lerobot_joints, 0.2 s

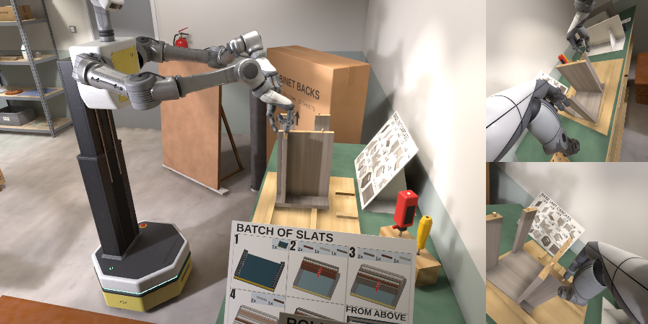R joints 74 50 -57 65 69 -62 22, 862 -328 1065, 1 0 -100, 99 16 1, 7, tips 16 35 134, 16 69 137, 7 47 80, -11 43 72. L joints 77 27 -50 82 62 -75 24, 763 -24 1099, 0 0 -100, -77 64 0, 67, tips 12 -9 134, 25 -93 135, 7 -93 136, -12 -93 132. Torso joints 860. Base. Camera 976 -1449 1509, -20 87 -45, 98 20 -3
{"right_j1.pos": 73.7, "right_j2.pos": 49.6, "right_j3.pos": -56.7, "right_j4.pos": 65.0, "right_j5.pos": 68.9, "right_j6.pos": -62.1, "right_j7.pos": 21.8, "right_grip.pos": 7, "right_thumb_x.pos": 15.9, "right_thumb_y.pos": 34.7, "right_thumb_z.pos": 134.1, "right_index_x.pos": 16.0, "right_index_y.pos": 69.0, "right_index_z.pos": 137.1, "right_middle_x.pos": 6.8, "right_middle_y.pos": 47.2, "right_middle_z.pos": 80.3, "right_ring_x.pos": -10.5, "right_ring_y.pos": 43.5, "right_ring_z.pos": 71.6, "left_j1.pos": 76.8, "left_j2.pos": 27.5, "left_j3.pos": -49.6, "left_j4.pos": 82.0, "left_j5.pos": 62.3, "left_j6.pos": -74.8, "left_j7.pos": 23.7, "left_grip.pos": 65, "left_thumb_x.pos": 11.8, "left_thumb_y.pos": -9.2, "left_thumb_z.pos": 133.8, "left_index_x.pos": 25.0, "left_index_y.pos": -92.9, "left_index_z.pos": 135.4, "left_middle_x.pos": 6.7, "left_middle_y.pos": -92.8, "left_middle_z.pos": 135.5, "left_ring_x.pos": -11.6, "left_ring_y.pos": -93.3, "left_ring_z.pos": 131.6, "t1.pos": 860.3, "forward.pos": 0.0, "left.pos": 0.0, "turn_left.pos": 0.0}

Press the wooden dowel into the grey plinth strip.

{"right_j1.pos": 74.4, "right_j2.pos": 49.9, "right_j3.pos": -56.4, "right_j4.pos": 65.2, "right_j5.pos": 69.6, "right_j6.pos": -63.6, "right_j7.pos": 21.5, "right_grip.pos": 10, "right_thumb_x.pos": 15.9, "right_thumb_y.pos": 34.3, "right_thumb_z.pos": 134.8, "right_index_x.pos": 14.8, "right_index_y.pos": 75.8, "right_index_z.pos": 138.0, "right_middle_x.pos": 6.7, "right_middle_y.pos": 47.7, "right_middle_z.pos": 80.2, "right_ring_x.pos": -10.4, "right_ring_y.pos": 43.4, "right_ring_z.pos": 72.0, "left_j1.pos": 76.7, "left_j2.pos": 27.7, "left_j3.pos": -49.5, "left_j4.pos": 82.9, "left_j5.pos": 62.2, "left_j6.pos": -75.1, "left_j7.pos": 24.1, "left_grip.pos": 65, "left_thumb_x.pos": 12.1, "left_thumb_y.pos": -8.4, "left_thumb_z.pos": 134.2, "left_index_x.pos": 25.7, "left_index_y.pos": -92.2, "left_index_z.pos": 135.4, "left_middle_x.pos": 6.7, "left_middle_y.pos": -92.7, "left_middle_z.pos": 135.5, "left_ring_x.pos": -11.5, "left_ring_y.pos": -93.4, "left_ring_z.pos": 131.6, "t1.pos": 860.5, "forward.pos": -0.1, "left.pos": -0.1, "turn_left.pos": 0.0}
